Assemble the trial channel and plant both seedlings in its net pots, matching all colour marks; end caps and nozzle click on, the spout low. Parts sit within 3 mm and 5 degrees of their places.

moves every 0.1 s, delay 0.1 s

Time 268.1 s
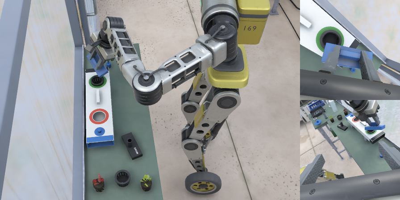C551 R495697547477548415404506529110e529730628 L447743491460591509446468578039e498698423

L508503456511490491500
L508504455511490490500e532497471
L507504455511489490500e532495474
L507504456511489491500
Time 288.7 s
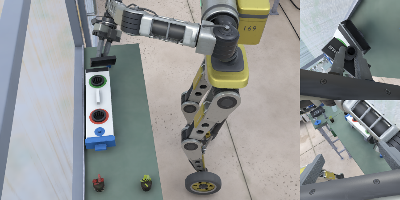C551 R495697547477548416404505529110e529730628 L449752511475566429573561531020e487686486

L487524517494511488500
L489527508495510490500
L492527499496508493500
L495519493
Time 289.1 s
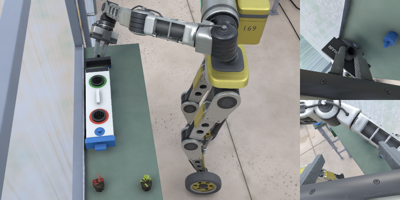C551 R495697547477548416404505529110e529730628 L445762517475564427586549514020e493697500

L499510492499501499500
L500504494
hold
hold
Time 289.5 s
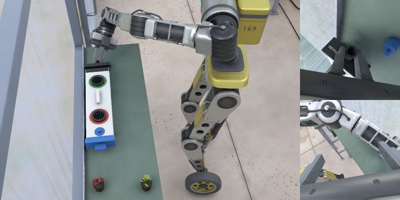C551 R495697547477548416404505529110e529730628 L444767514475563426587548511020e493701500

L500500498500501501500
L501499496
L501499492
L502500488
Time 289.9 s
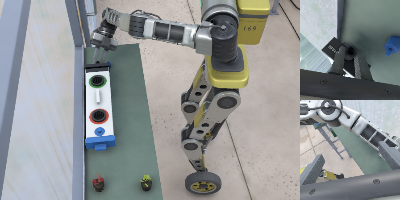C551 R495697547477548416404505529110e529730628 L444766513474563427587549510020e492700498

L502500482500500500500
L503500479
L502500481
R501500499 L503500479
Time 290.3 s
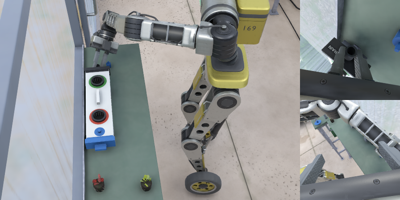C551 R495697547477548415405506529110e529730628 L445766508473564428587548510020e489697491

L502500485
L501500492
L501500496
L500500501
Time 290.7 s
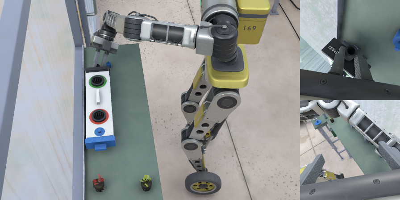C551 R495697547477548415404506529110e529730628 L445766508472565429587549510020e489696490

L500500501
R500500501 L500500502
hold
R500500501
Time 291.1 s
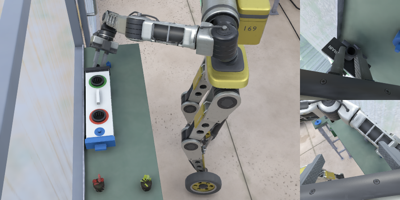C551 R495697547477548416404505529110e529730628 L445766508474563427587549511020e490698492

L500500500500500500500
hold
hold
hold
L500500501500500500516
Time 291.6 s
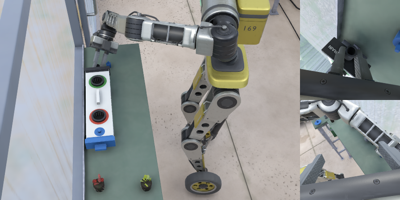C551 R495697547477548416404505529110e529730628 L445766508474563427587549511020e489697492

hold
L500500500
R500500499
hold
